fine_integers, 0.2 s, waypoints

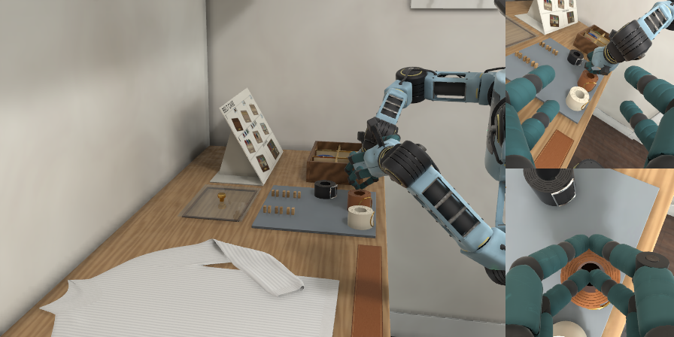R 458 -94 98, 31 -50 -81, -85 -53 0, 0, tips 19 -7 130, 19 6 131, -19 6 130, -19 -7 130. L 373 249 279, 42 -89 -20, -79 -46 41, 59, tips 19 38 131, 19 -38 131, -19 -38 131, -19 38 131. Base. Camera 200 1466 629, 34 -89 -30, -94 -35 0
45813,-9424,9788,23918,-13161,7746,0,1862,-717,13021,1857,598,13063,-1857,618,13016,-1857,-695,12993,37310,24876,27928,18046,-6641,11123,5909,1855,3759,13102,1857,-3770,13101,-1857,-3762,13131,-1857,3797,13121,0,0,0

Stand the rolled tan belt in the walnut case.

45878,-9379,9745,23963,-13146,7725,0,1862,-521,13011,1857,269,12939,-1857,302,12875,-1857,-323,12857,37311,24883,27957,18022,-6643,11143,5957,1855,3717,13102,1857,-3805,13102,-1857,-3756,13133,-1857,3848,13122,-6,-7,-1
